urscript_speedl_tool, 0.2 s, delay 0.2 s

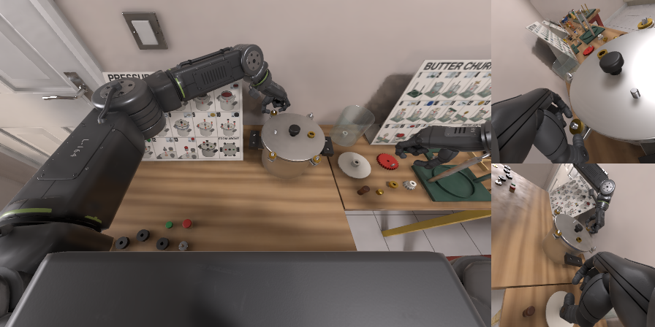R 392 334 215, 0 100 0, -76 0 65, 8, tips 15 25 91, 14 54 92, 5 36 62, -8 33 55, -18 33 50. L 98 393 454, 0 100 0, -98 0 -17, 17, tips 14 -19 90, 14 -60 91, 5 -36 62, -8 -34 55, -18 -33 50. Base. Head 0 58. Camera 537, 0 85 53, 100 0 0

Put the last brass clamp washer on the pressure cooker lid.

speedl(in_tool([0.000, 0.000, 0.000, 0.00, 0.00, 0.00]), a=5) # right
rq_move(230) # right
set_thumb([0.000, 0.000, 0.000]) # right
set_index([0.000, 0.000, 0.000]) # right
set_middle([0.000, 0.000, 0.000]) # right
set_ring([0.000, 0.000, 0.000]) # right
set_little([0.000, 0.000, 0.000]) # right
speedl(in_tool([0.054, 0.093, -0.073, 0.00, 0.00, 0.02]), a=5) # left
rq_move(193) # left
set_thumb([0.000, 0.000, 0.000]) # left
set_index([0.000, 0.000, 0.000]) # left
set_middle([0.000, 0.000, 0.000]) # left
set_ring([0.000, 0.000, 0.000]) # left
set_little([0.000, 0.000, 0.000]) # left
set_base([0.000, 0.000, 0.00])
set_head([0.00, 0.00])
